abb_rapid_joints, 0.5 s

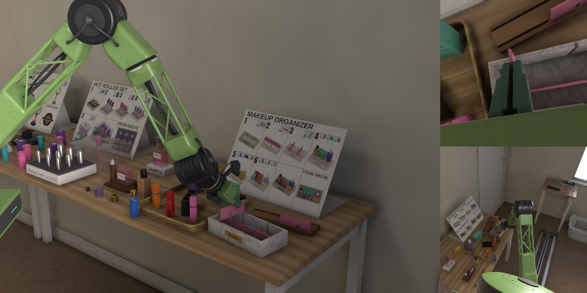R joints 9 42 112 -80 -34 -142, 918 1 77, 53 48 -70, 67 -74 0, 3. Torso joints 552. Base. Camera 832 -1494 745, 2 95 -31, 100 -2 0
MoveAbsJ [8.9,41.6,112.1,-80.2,-34.4,-142.4], vmax, fine, tool0;
g_MoveTo 2.8;
Set_torso [551.7];
Set_base [0.0,0.0,0.0];

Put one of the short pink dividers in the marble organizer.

MoveAbsJ [8.9,42.4,112.3,-79.0,-34.3,-144.0], vmax, fine, tool0;
g_MoveTo 0.0;
